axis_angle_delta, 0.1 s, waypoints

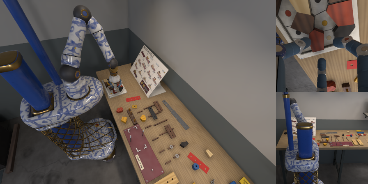R 337 51 62, 0 0 -100, 66 -75 0, 46, tips 0 -31 147, 27 15 147, -27 15 147. Base. Camera 152 -706 842, 32 60 -74, 90 -43 4

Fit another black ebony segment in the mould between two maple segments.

position: 0.1 0.0 -0.1; rotation: -0.05 0.99 -0.11 0.5; gripper: 4.6; thumb: 0.0 0.1 0.0; index: 0.0 0.0 0.0; middle: 0.0 0.0 0.0
base: 1.4 0.3 0.1
